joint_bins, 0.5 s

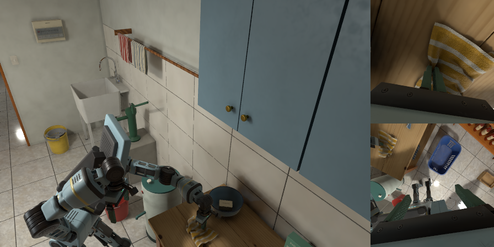R joints 19 147 53 83 -33 114 -140, 370 -252 506, 0 0 -100, 0 -100 0, 110. L joints 110 9 -77 46 -106 91 11, 668 123 16, 0 0 -100, -41 -91 0, 6. Torso joints 356. Camera 795 -913 1345, -20 84 -51, 97 23 0

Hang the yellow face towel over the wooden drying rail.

128 128 128 128 128 128 128 255 152 151 126 187 126 155 138 7 128
